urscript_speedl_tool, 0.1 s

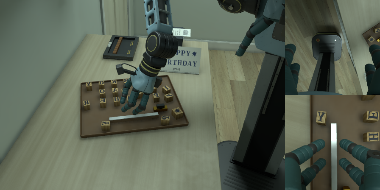R -37 562 669, -41 91 -7, -17 0 99, 22, tips 19 -19 131, 19 19 131, -19 19 131, -19 -19 131. L 285 303 535, 0 100 0, -88 0 47, 112, tips 19 66 131, 19 -66 131, -19 -66 131, -19 66 131. Base. Camera 629, 0 61 79, 100 -1 0

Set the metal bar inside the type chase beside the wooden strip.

speedl(in_tool([-0.035, 0.012, 0.029, 0.02, -0.69, 0.00]), a=5) # right
rq_move(204) # right
set_thumb([0.000, 0.000, 0.000]) # right
set_index([0.000, 0.000, 0.000]) # right
set_middle([0.000, 0.000, 0.000]) # right
set_ring([0.000, 0.000, 0.000]) # right
speedl(in_tool([0.000, 0.000, 0.000, 0.00, 0.00, 0.00]), a=5) # left
rq_move(0) # left
set_thumb([0.000, 0.000, 0.000]) # left
set_index([0.000, 0.000, 0.000]) # left
set_middle([0.000, 0.000, 0.000]) # left
set_ring([0.000, 0.000, 0.000]) # left
set_base([0.000, 0.000, 0.00])
